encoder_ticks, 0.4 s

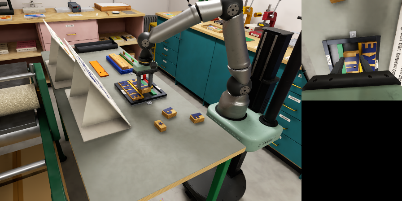R joints 21 17 -11 105 4 59 -123, 447 -234 59, 0 0 -100, 100 -1 0, 50. Torso joints 394. Base. Camera 891 556 556, -44 -72 -54, -87 50 5
2284,2237,1922,3244,2093,2716,648,50,394,0,0,2048

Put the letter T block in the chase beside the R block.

2291,2250,1923,3259,2097,2688,639,40,394,0,0,2048
